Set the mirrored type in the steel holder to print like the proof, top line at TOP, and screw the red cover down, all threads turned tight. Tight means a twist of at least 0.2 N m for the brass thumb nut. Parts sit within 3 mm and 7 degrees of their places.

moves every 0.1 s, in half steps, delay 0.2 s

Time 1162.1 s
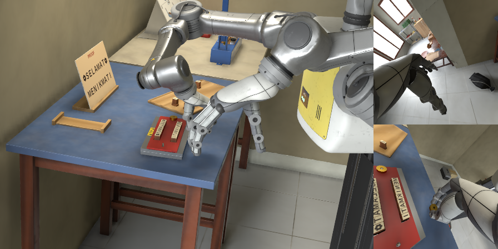C524 R521688667500600499576500565016t516534634i525566635m507566635r489547560e506615725 L527623509500600500599500516104t509510633i525388635m506387635r489387631e638553494

R478492498502408500500t500516495e475432440
R478494498500408500500t500516495e485434444
R476494497500408500500t500516495e491438455
R476496497500408500500t500516495e498452471
R478498498500408502500t500516495
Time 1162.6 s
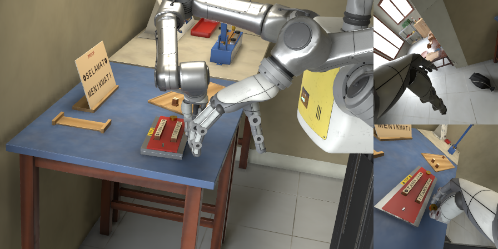C524 R514687666501600500501500600016t516534634i525566635m507566635r489547560e501596710 L527623509500600500599500516104t509510633i525388635m506387635r489387631e638553494

R478500498500410502500t500516495
R478500498500410502500t500516495
R478502498500410500500t500516495e520464531
R478504496498410500500t500516495e528462544
R478504498498410502500t500516495e538472567
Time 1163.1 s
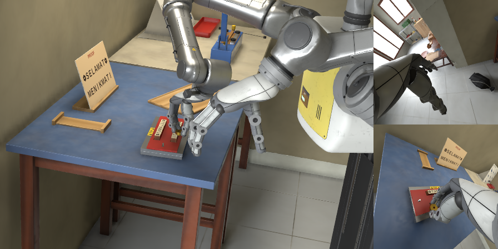C524 R508687664500600500426500568016t516534634i525566635m507566635r489547560e503587712 L527623509500600500599500516104t509510633i525388635m506387635r489387631e638553494

R478504498498408502500t500516495e549480581
R478508498498410502500t500516495e553476580
R480508498498416500500t500516495e553474570
R482508498498422500500t500516495e553490572
R486506499498438500500t500516495e546508566
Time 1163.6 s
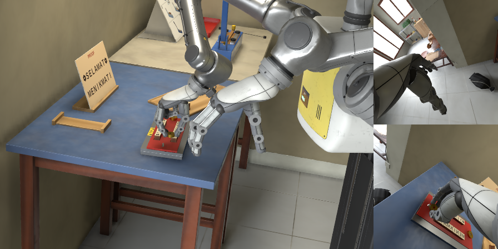C524 R501689663500600501400500492016t516534634i525566635m507566635r489547560e514580729 L527623509500600500599500516104t509510633i525388635m506387635r489387631e638553494

R487506502496456501500t500516495e535516550
R494504501496474499500t500516495e519508526
R498502502498488500500t499516495
Rt499516495
R500500500498500500500t499516495
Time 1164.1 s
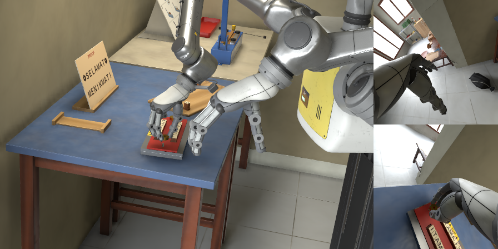C524 R498691663500600501413500450016t516534634i525566635m507566635r489547560e521581739 L527623509500600500599500516104t509510633i525388635m506387635r489387631e638553494

Rt499516495
Rt499516495
Rt499516495
R500502498t499516495
R499504496t499516495
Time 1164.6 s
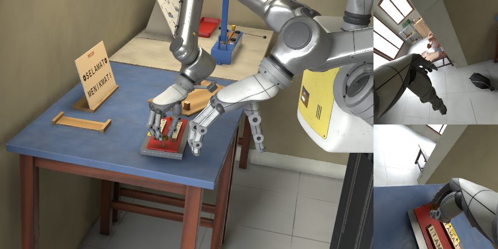C524 R498691663500600500414500449016t516534634i525566635m507566635r489547560e522581739 L527623509500600500599500516104t509510633i525388635m506387635r489387631e638553494

R498506498t499516495
R500508500t499516495
Rt499516495
Rt499516495
R502498500t499516495
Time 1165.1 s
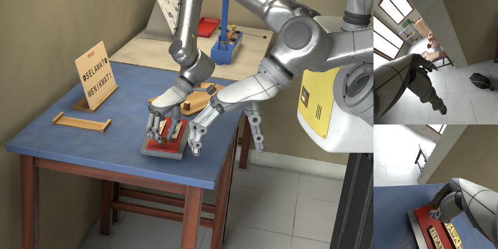C524 R497693662500600500414500450016t516534634i525566635m507566635r489547560e520583739 L527623509500600500599500516104t509510633i525388635m506387635r489387631e638553494

Rt499516495
Rt499516495
Rt499516495
Rt499516495
R502500502t499516495
R502502502t499515495
R502504502t499515495
R502504500t499516495
R502506500t499516495i499493498
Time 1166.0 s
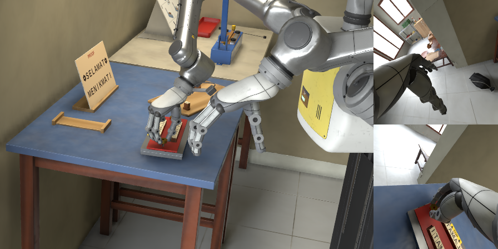C524 R497693662500600500414500450016t516534634i525566635m507566635r489547560e520583739 L527623509500600500599500516104t509510633i525388635m506387635r489387631e638553494

R502506500t499516495
R502504500t499516495
R502504500t499516495m499492497
R502504500t499516495
R500504500t499516495
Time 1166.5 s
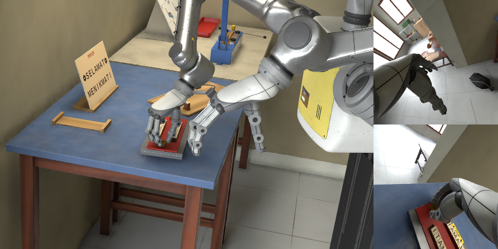C524 R497695662500600500414500450016t516534634i526566635m507566635r489547560e520585739 L527623509500600500599500516104t509510633i525388635m506387635r489387631e638553494

Rt499516495
R502498500t499516495
Rt499517495
Rt499516495
Rt499516495
Rt499516495
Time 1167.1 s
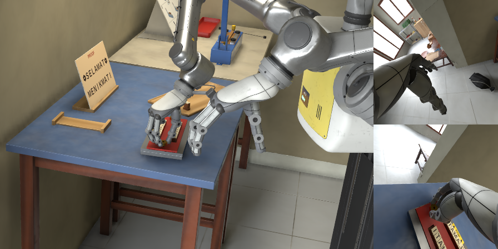C524 R497695662500600500414500449016t516534634i526566635m506565635r489547560e520585739 L527623509500600500599500516104t509510633i525388635m506387635r489387631e638553494

Rt499516495
Rt499516495
R502500502500516500500t499516495
R504498503500540500500t499516495
R506500501500568500500t498516495
R504500501500594500500t498516495e444548442
R504500501502608500500t498515495
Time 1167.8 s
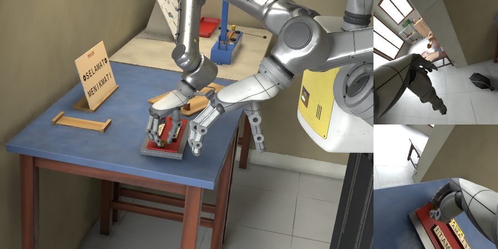C524 R498695662500600500403500474016t516534634i526566635m506566635r489547560e516589737 L527623509500600500599500516104t509510633i525388635m506387635r489387631e638553494

R504500499502610500500t498515495i498492497
R504500499502610500500t498515495e448552416
R504500501502612500500t498515495
R504498501502612498500t498515496e470546437
R504500501502610498500t498515495e476518446
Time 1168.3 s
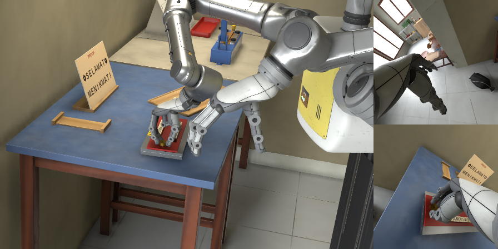C524 R498695662500600499426500567016t516534634i526566635m506566635r489547560e503603717 L527623509500600500599500516104t509510633i525388635m506387635r489387631e638553494

R504500501500610500500t498515495e483500454
R504498501500610500500t498515495
R504498501500610498500t498514495
R504500501500610498500t498514495e504534513
R504500501500610500500t498515495
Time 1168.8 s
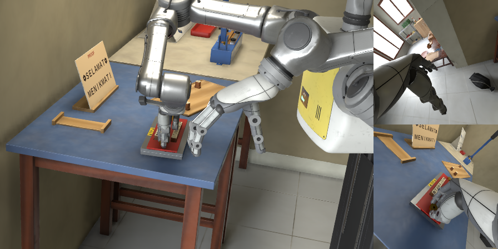C524 R498695662500600500517500598016t516534634i526567635m506565635r489547560e499608710 L527623509500600500599500516104t509510633i525388635m506387635r489387631e638553494

R502498500498608502500t498515495m500494497
R504498501498608500500t498515496
R502498500498610500500t497515496
R502498500498610502500t498516495m500494498
R502498500498610502500t498516495
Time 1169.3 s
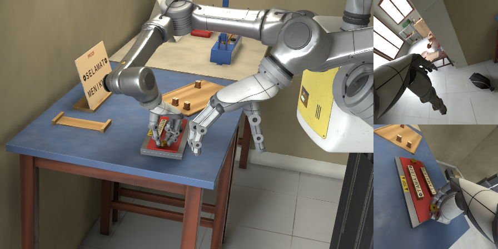C524 R498695662500600501592499539016t516533634i526566635m506565635r489547560e504616720 L527623509500600500599500516104t509510633i525388635m506387635r489387631e638553494

R502498500498610502500t497516495
R502498500498612502500t497516495
R502498500498610502500t497516495
R502498502498610502500t497517495
R502498502498610502500t497517495
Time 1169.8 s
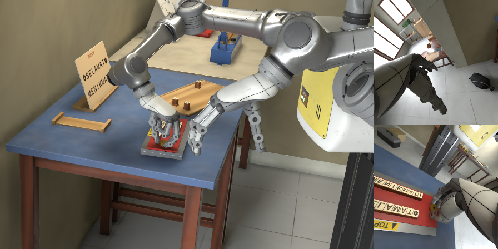C524 R497695662500600501582500443016t516533634i525566634m506565635r489547560e516618740 L527623509500600500599500516104t509510633i525388635m506387635r489387631e638553494

R504498503498612502500t497516495i499493498
R504498503498608502500t497516495
R504500503499602504500t497516495
R504498501499588504500t497516495e522440515
R504498501497566504500t497516495
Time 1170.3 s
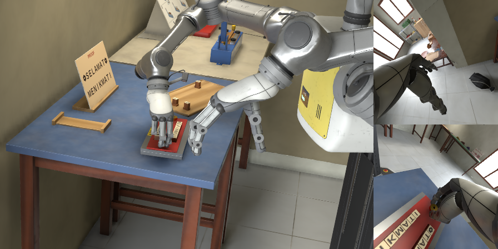C524 R497695662501600501497501400015t516534634i526566635m506565635r489547560e531610755 L527623509500600500599500516104t509510633i525388635m506387635r489387631e638553494

R504498501498540502500t497516495
Rt497516495e495478495
Rt497516495
Rt497515495
Rt497515495
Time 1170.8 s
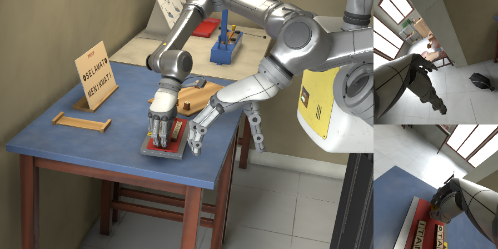C524 R497695662500600500465500406016t516534634i526566635m506565635r489547560e532601755 L527623509500600500599500516104t509510633i525388635m506387635r489387631e638553494

Rt498508498i499496499m500497499
Rt500499500i500499500m500499500
Ri500501500m500501500
hold
Rt500499500i500501500m500501500
Ri500501500m500501500
Rt499496500i500505500m500505500
Ri499507500m500508499r500498505
Ri499504500m501507499r500499505
Rm501502500r500499506
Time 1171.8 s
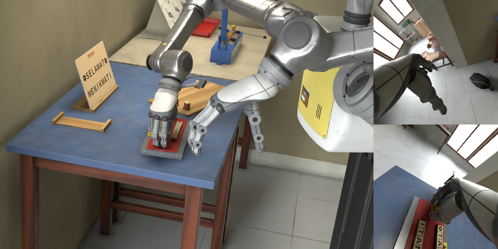C524 R498695662500600500465500406025t515530634i526571635m506570636r489547560e532601755 L527623509500600500599500516104t509510633i525388635m506387635r489387631e638553494

R500498500500488500500r501499505
R500498500500466500500r501499505
R502498500500436500500r500498504
R502496500500408500500
R500496498500392500500r500499501
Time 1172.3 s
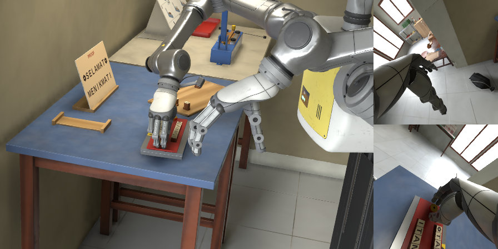C524 R498695662500600500481501402029t515528634i525573635m507574635r489545570e532607755 L527623509500600500599500516104t509510633i525388635m506387635r489387631e638553494

R501496496498386500500
R500496498500386500500
R500498498500386502500
R500498498502386502500
R502498498504386501500
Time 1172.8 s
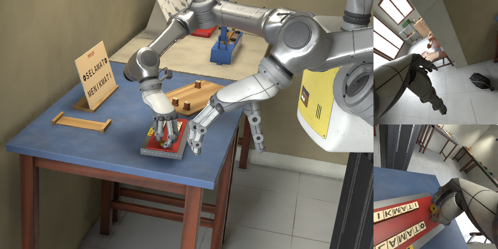C524 R498694662500600499571499430029t515528634i525573635m507574635r489543571e518617742 L527623509500600500599500516104t509510633i525388635m506387635r489387631e638553494

R502498500504384501500e437490408
R502500500504384501500
R502498502504384503500
R502498502504384503500
R500498502504386503500
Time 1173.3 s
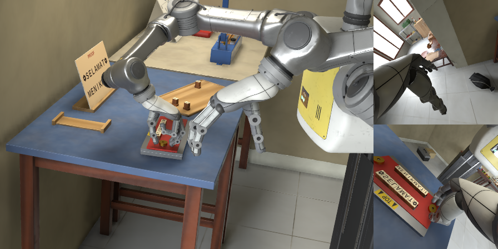C524 R498695661501600499597500526029t515528634i525573635m507574635r489543571e504616722 L527623509500600500599500516104t509510633i525388635m506387635r489387631e638553494

R500500502502386502500e476458438
R500500502502384502500e480438447
R501498504501384504500
R501496504501386504500
R499498504502386502500e499454485
